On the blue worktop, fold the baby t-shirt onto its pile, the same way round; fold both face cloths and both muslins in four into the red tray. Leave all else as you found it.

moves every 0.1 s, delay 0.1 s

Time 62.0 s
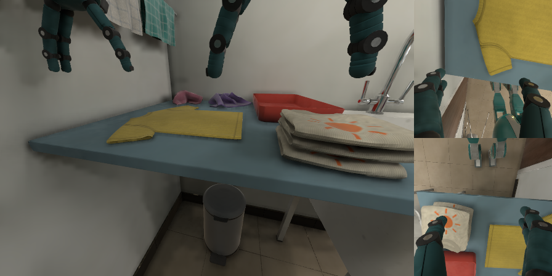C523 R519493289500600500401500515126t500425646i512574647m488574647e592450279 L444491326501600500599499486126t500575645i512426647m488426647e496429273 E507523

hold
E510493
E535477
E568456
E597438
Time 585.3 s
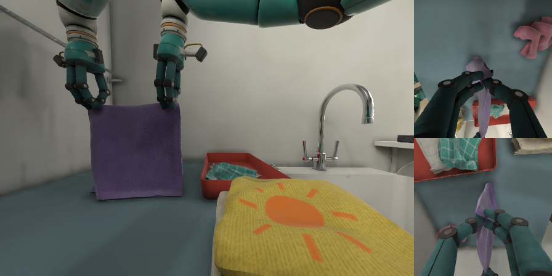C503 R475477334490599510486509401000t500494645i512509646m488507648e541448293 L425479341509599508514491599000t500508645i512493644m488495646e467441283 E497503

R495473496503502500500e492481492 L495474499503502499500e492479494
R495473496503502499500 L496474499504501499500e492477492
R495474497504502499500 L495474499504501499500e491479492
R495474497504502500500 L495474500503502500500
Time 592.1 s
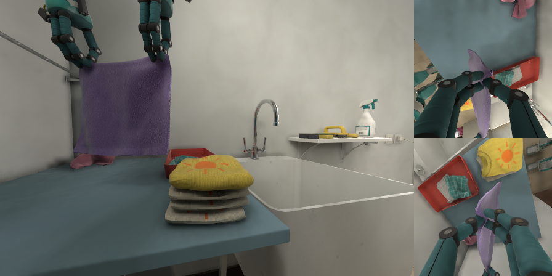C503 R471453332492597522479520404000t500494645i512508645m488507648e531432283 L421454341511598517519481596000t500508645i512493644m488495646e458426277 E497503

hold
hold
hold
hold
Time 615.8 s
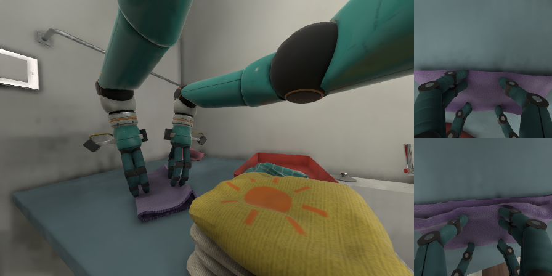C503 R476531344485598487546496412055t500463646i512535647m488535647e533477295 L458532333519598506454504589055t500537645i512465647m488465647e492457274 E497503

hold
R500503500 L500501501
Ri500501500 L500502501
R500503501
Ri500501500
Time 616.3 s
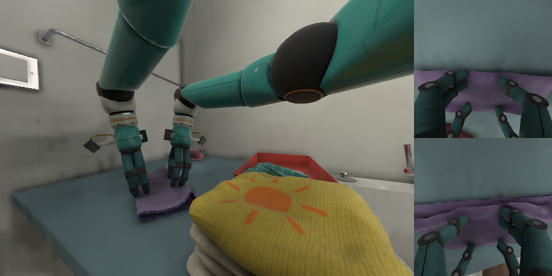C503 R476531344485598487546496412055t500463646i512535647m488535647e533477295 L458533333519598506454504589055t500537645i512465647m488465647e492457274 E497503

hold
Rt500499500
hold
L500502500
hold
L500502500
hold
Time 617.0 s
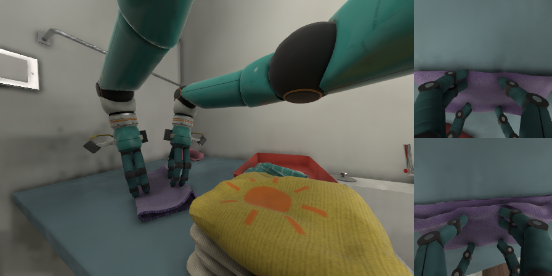C503 R476531345485598487546496412055t500464645i512536646m488535647e533477295 L458533333519598506454503589055t500536645i512465647m488465647e492457274 E497503

hold
L500503500
hold
L500503500
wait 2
R500501500 L500499500i500499500
R501500501 L500496501t500501501
R503500502 L503496502
R505501503 L505497503
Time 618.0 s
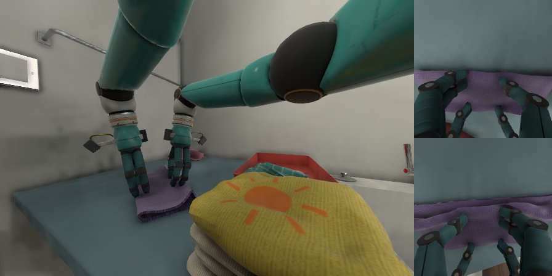C503 R476531344485598487546496412055t500463645i512536646m488535647e533477295 L458532333519598506454504589055t500537645i512464647m488465647e492457274 E497503

R505502503i500500501 L505501503
R504503502 L503504502t500499499
R502504501 L501505501e498499501
R501505501 L501505501
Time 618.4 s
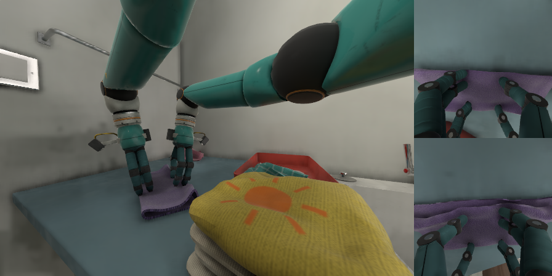C503 R478531345485598487546496412055t500463645i512535647m488535647e534477295 L460533334519598506454504589056t500537646i512464647m488465647e492457273 E497503

hold
L500504500499500500500
Ri500501500 Li500501500
hold
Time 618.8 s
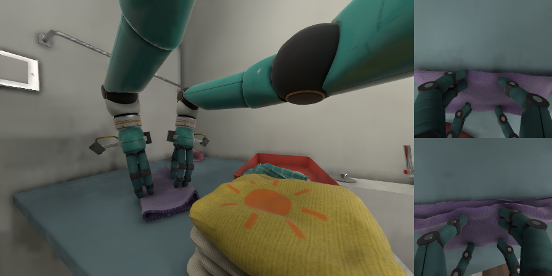C503 R478532345485598487546496412055t500463645i512535647m488535647e534477295 L460534334519598506454504589055t500537645i512464646m488465647e492457274 E497503

L500502500
L500498500t500500501
L501495500
L502493501
L503493502
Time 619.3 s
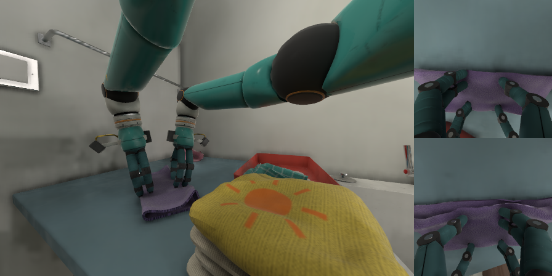C503 R478532345485598487546496412055t500463645i512536646m488535647e534477295 L460532334519598505454504589055t500537646i512465647m488465647e492457273 E497503

L504498503
Ri500501501 L504504503
L502508502
L500509501
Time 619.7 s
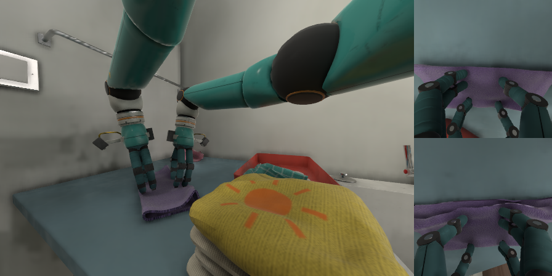C503 R478532345485598488546496412055t500463645i512536646m488535647e534477295 L462532335519598505454504589055t500537646i512465647m488465647e493457273 E497503

L500506500
L500504500
Lt500501499
Rt500500501
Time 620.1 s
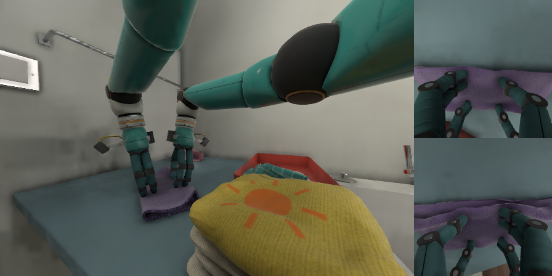C503 R478532345485598488546496412055t500463645i512535647m488535647e534477295 L462534335519598505454504589055t500536646i512465646m488465647e493458273 E497503

Rt500504501i500496501m500496500 Lt500496500i500504500m500504500
Rt500505500i500495500m500495500 Li500505500m500505500
Rt500505500m500495500
Rt500506500i500494500m500495500 Lt500495500i500505500m500505500
Rt500505500m500495500 Lt500495500i500505500m500505500
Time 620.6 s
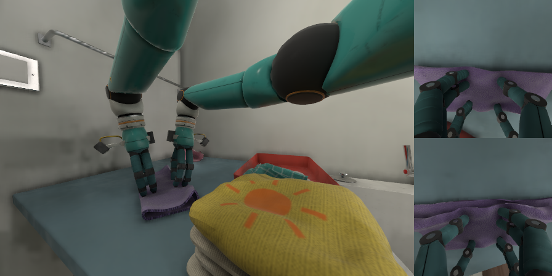C503 R478532345485598487546496412049t500467646i512534647m488531647e534477295 L462534335519598505454504589049t500534646i512467646m488468647e492458274 E497503

Rt500506500m500495500 Lt500495500m500505500
Rt500506500i500495500m500495500 Lt500495500i500505500m500505500
Rt500506500i500494500m500495500 Lt500495500m500505500
Rt500506500m500495500 Lt500495500i500505500m500505500
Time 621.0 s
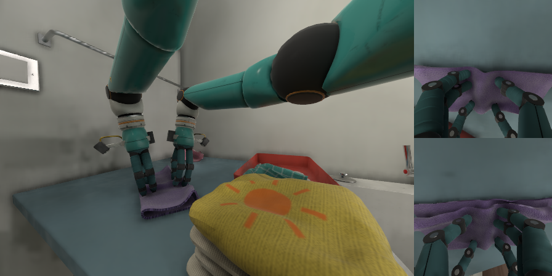C503 R478532345485598487546496412039t500472646i512532647m488525647e534477295 L462534335519598505454504589040t500529646i512471646m488473647e492458274 E497503

Rt500506500m500495500 Lt500495500m500505500
Rt500506500i500494500m500495500 Lt500495500i500504500m500505500
Rt500506500m500495500 Lt500495500i500504500m500506500
Rt500506500i500494500m500494500 Lt500495500i500504500m500506500
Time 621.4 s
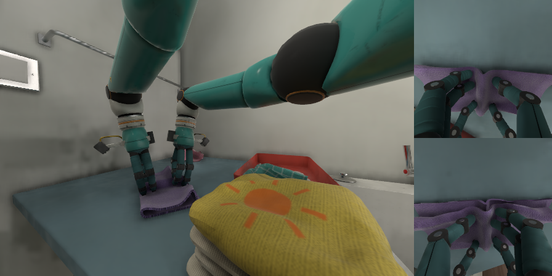C503 R478532345485598487546496412028t500479646i512528647m488519647e534477295 L462534335519598505454504589030t500524645i512474646m488479647e492458274 E497503

Rt500506500i500494500m500494500 Lt500495500i500504501m500506500
Rt500506500m500494500 Lt500495500i500504500m500506499
Rt500506500i500494500m500494500 Lt500495500i500504500m500506499
Rt500507499m500494499 Lt500495500i500505500m500506499
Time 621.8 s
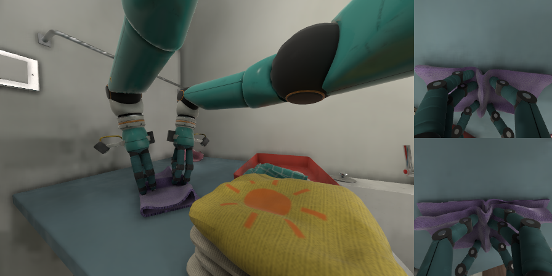C503 R478532345485598487546496412019t500484646i512525647m488514647e534477295 L462534335519598505454504589021t500519646i512478646m488484647e492458274 E497503

Rt500507499i500494500m500493499 Lt500495500m500505500
Rt500505499i500494500m500493499 Lt500495500i500504500m500505500
Rt500502499m500493499 Lt500494500i500505500m500505500
Ri500499500m500492499 Lt500494499m500506499
Rt500508497i500495498m500493497 Lt500496499i500505500m500507499
Rt500520491i500486495m500485493 Lt500499499i500505500m500507499
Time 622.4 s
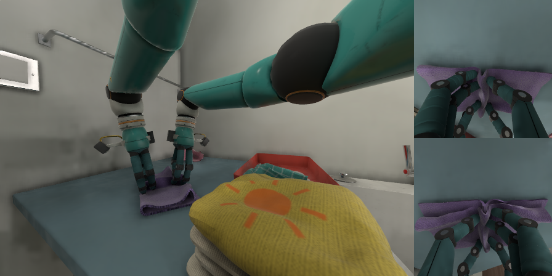C503 R478532345485598487546496412014t500486646i512522647m488511648e534477295 L462534335519598505454504589012t500514646i512482647m488488647e492458274 E497503

Rt500530484i500478492m500478488 Li500505500m500504499
Rt500531481i500478491m500476486 Li500505500m500502499
Rt500528482 Li500505500m500501499
R501503502500500500500m500475487 Li500506500
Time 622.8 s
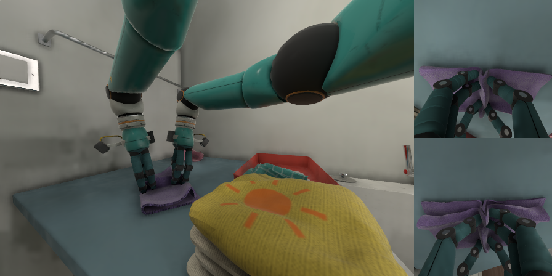C503 R478532345485598487547496412005t500491645i512516645m488510647e534477295 L462534335519598505454504589011t500515646i512486647m488490647e492458274 E497503

Ri500481493 Lt500493497i500505498m500506497
Lt500482491i500513494m500515493
Lt500472485i500521490m500523489
Lt500470482i500522489m500524487
Lt500471483m500524488
hold
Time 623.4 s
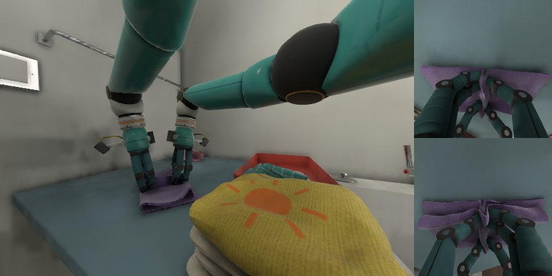C503 R478532345485598487547496412005t500491645i512516645m488510647e534477295 L462534335519598505454504589004t500512645i512490645m488492646e492458274 E497503

Lt500472484
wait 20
R501500501 L499499500
R501495501 L499494500500499500500
R502489501501500500500t500527483 L499488500501499500500i500519491
R501484501 L499482499
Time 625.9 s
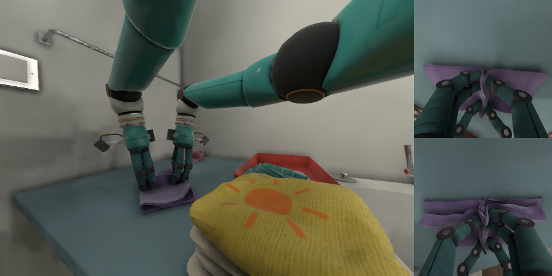C503 R478531345485598487547496412004t500491644i512515645m488510647e534477295 L462532335519598505454504589004t500512645i512490645m488492646e493457273 E497503

R501481500501500501500 L499480499501500501500
R501481500501500501500 L499481499501499501500e502488495
R502481501502501501500 L499481500502500501500
R501481500502502501500e511489503 L499481500502501501500
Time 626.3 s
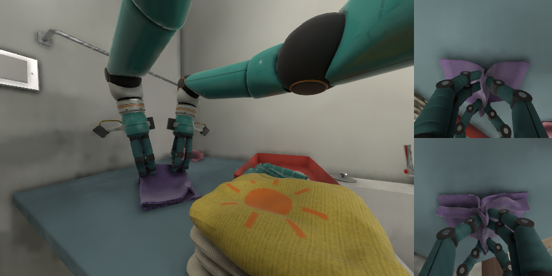C503 R478523345484598489547498412004t500491644i512515645m488510647e536474295 L462524335518598508453502588004t500512645i512490645m488492646e494453271 E497503

R501480500502502501500 L499481499502501501500
R502481500502503501500 L499481499502501501500
R502480500502503501500 L499480500502501502500
R502480500502502501500 L499480500502502502500
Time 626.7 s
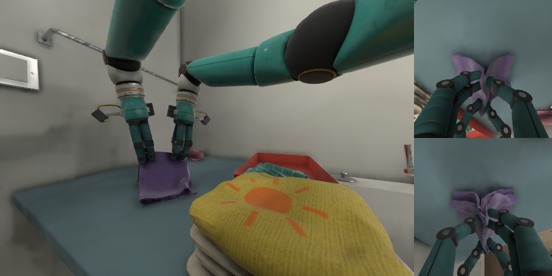C503 R478513345482598493544502410004t500491644i512515645m488510647e541468297 L462514335516598511455498589004t500512645i512490645m488493646e495449268 E497503

R502480500503502501500 L499480500502502501500
R502481500503503501500 L498481500502501501500e499489497
R502481500502504501500 L499481501502502501500e499488496
R503481501502504501500 L500481501502503501500
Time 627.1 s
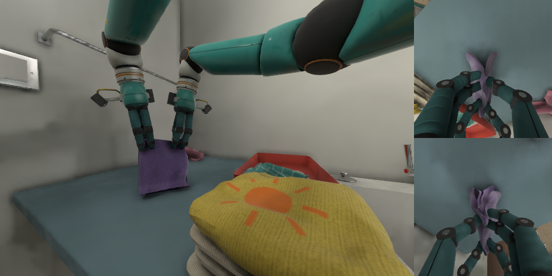C503 R478506345480598497542506409004t500491644i512514645m488510647e543466297 L462507336515598513458495590004t500512645i512490645m488493646e495446267 E497503

R503480501503504501500 L500481502502503501500
R504482501502505500500 L500482503502503501500
R505481502502505500500 L501481504503504501500
R505481503503504501500 L501481504503504501500
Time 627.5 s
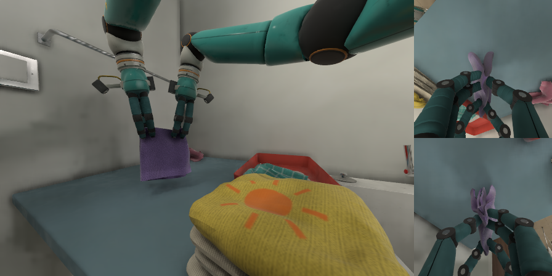C503 R479498345479598501536509407003t500491644i512514645m488510647e546462297 L462499337515598516462491592004t500512645i512490645m488493646e495443266 E497503

R505480503503504501500 L501481505502503501500
R505481503502505501500 L502481506502503501500
R505485503502504501500 L501485505502503501500
R504489502 L500489503502502501500
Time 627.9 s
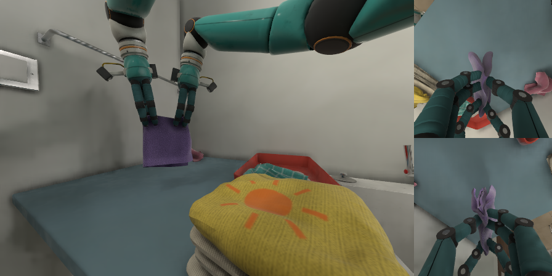C503 R481490346477597506530513406003t500491644i512514645m488510647e548457296 L464491339514597518468487594004t500512645i512490645m488493646e494440265 E497503

R503494501501502500500 L500494501
hold
hold
R501500501
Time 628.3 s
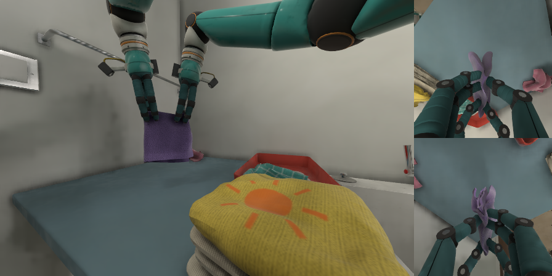C503 R481488346477597508529514405003t500491644i512514645m488510647e548457296 L464489339514597519468486594004t500512645i512490645m488493646e494440265 E497503

hold
hold
Lm500522488
hold
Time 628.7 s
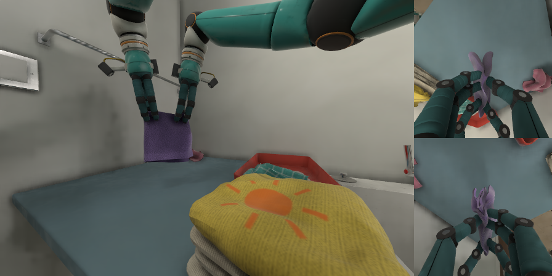C503 R481488346477597508529514405003t500491644i512514645m488510647e548457296 L464489339514597519468486594004t500512645i512490645m488493646e494439265 E497503

hold
hold
hold
hold
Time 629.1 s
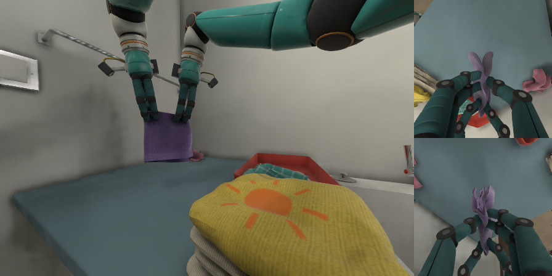C503 R481488346477597508529514405003t500491644i512514645m488510647e548457296 L464489339514597519468486594004t500512645i512490645m488493646e494439265 E497503

hold
hold
hold
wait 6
R501497499501503500500 L497497501501502500500e497494499
